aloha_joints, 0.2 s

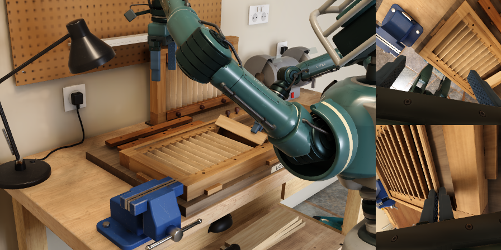R joints 112 48 -114 121 -65 39 -119, 396 -48 98, 7 64 -77, 0 -77 -64, 5. L joints 152 46 -125 81 127 -109 59, 420 318 347, 0 0 -100, 50 -87 0, 110. Torso joints 352. Base. Camera -411 1038 621, 67 -65 -36, -69 -72 2
[2.647, 0.796, -2.180, 1.420, 2.218, -1.910, 1.029, 1.00, 1.958, 0.836, -1.988, 2.109, -1.133, 0.674, -2.074, 0.04, 0.352, 0.000, 0.000, 0.000]

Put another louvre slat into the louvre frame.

[2.647, 0.796, -2.180, 1.420, 2.219, -1.910, 1.030, 1.00, 1.956, 0.828, -1.997, 2.119, -1.153, 0.657, -2.054, 0.00, 0.352, 0.000, 0.000, 0.000]
